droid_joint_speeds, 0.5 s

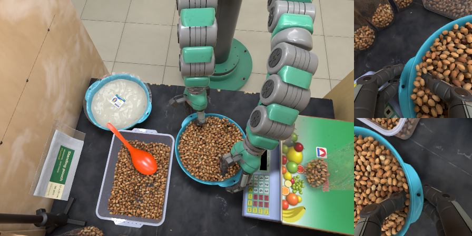R joints -2 18 -7 16 8 15 155, 798 -81 69, 28 3 -96, -78 -57 -25, 0, tips 0 -13 145, 12 3 145, -12 0 145. L joints -19 29 9 1 18 20 30, 984 41 69, 50 -29 -82, -76 -60 -25, 18, tips 0 20 144, 12 -20 147, -12 -10 146. Camera 1116 -62 832, -38 -10 -92, -14 99 -4

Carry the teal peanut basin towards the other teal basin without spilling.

[-0.03, -0.06, 0.02, 0.06, 0.03, -0.02, -0.05, 1.00, 0.000, 0.000, 0.000, 0.000, 0.000, 0.000, 0.000, 0.000, 0.000, -0.14, -0.10, 0.08, 0.12, -0.11, -0.07, -0.05, 0.98, 0.000, 0.000, 0.000, 0.000, 0.000, 0.000, 0.000, 0.000, 0.000]
